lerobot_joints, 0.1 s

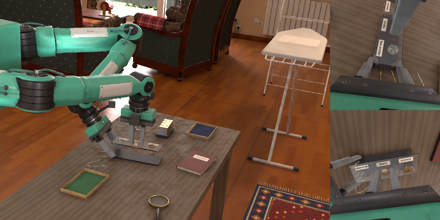R joints 90 -18 -97 55 -86 84 -30, 579 240 69, 0 0 -100, 98 22 0, 23. L joints 96 46 -126 135 -149 80 -63, 500 229 17, 62 15 -77, 23 -97 0, 59. Torso joints 563. Camera 1233 -990 742, -38 85 -37, 89 44 8
{"right_j1.pos": 89.6, "right_j2.pos": -18.0, "right_j3.pos": -97.2, "right_j4.pos": 54.6, "right_j5.pos": -86.5, "right_j6.pos": 83.7, "right_j7.pos": -30.2, "right_grip.pos": 21, "left_j1.pos": 96.5, "left_j2.pos": 46.3, "left_j3.pos": -126.3, "left_j4.pos": 134.7, "left_j5.pos": -149.1, "left_j6.pos": 79.8, "left_j7.pos": -63.0, "left_grip.pos": 54, "t1.pos": 562.6}

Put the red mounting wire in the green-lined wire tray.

{"right_j1.pos": 89.7, "right_j2.pos": -18.1, "right_j3.pos": -97.2, "right_j4.pos": 54.6, "right_j5.pos": -86.4, "right_j6.pos": 83.8, "right_j7.pos": -30.2, "right_grip.pos": 21, "left_j1.pos": 96.5, "left_j2.pos": 46.3, "left_j3.pos": -126.3, "left_j4.pos": 134.7, "left_j5.pos": -149.1, "left_j6.pos": 79.8, "left_j7.pos": -63.0, "left_grip.pos": 49, "t1.pos": 562.6}
